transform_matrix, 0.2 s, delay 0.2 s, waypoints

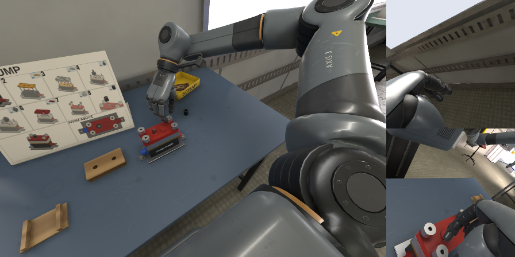R 476 -157 951, 1 0 -100, -52 85 -1, 16, tips 16 24 123, 25 68 125, 6 44 74, -13 41 65. L 313 566 1011, 0 1 -100, -70 -71 -1, 96, tips 17 13 122, 29 -106 123, 6 -107 125, -18 -107 121. Base. Camera 118 -41 1285, 57 -35 -74, -52 -85 0
right matrix: -0.855 -0.519 0.006 0.476 -0.519 0.855 -0.003 -0.157 -0.004 -0.006 -1.000 0.951; gripper: 0.016; thumb: 0.016 0.024 0.123; index: 0.025 0.068 0.125; middle: 0.006 0.044 0.074; ring: -0.013 0.041 0.065
left matrix: 0.713 -0.701 0.002 0.313 -0.701 -0.713 0.010 0.566 -0.006 -0.009 -1.000 1.011; gripper: 0.096; thumb: 0.017 0.013 0.122; index: 0.029 -0.106 0.123; middle: 0.006 -0.107 0.125; ring: -0.018 -0.107 0.121
base: 0.000 0.000 0.000

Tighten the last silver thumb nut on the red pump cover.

right matrix: -0.095 -0.995 0.006 0.471 -0.995 0.095 -0.004 -0.156 0.004 -0.007 -1.000 0.951; gripper: 0.015; index: 0.025 0.067 0.125
left matrix: 0.713 -0.701 0.001 0.313 -0.701 -0.713 0.011 0.566 -0.007 -0.008 -1.000 1.011
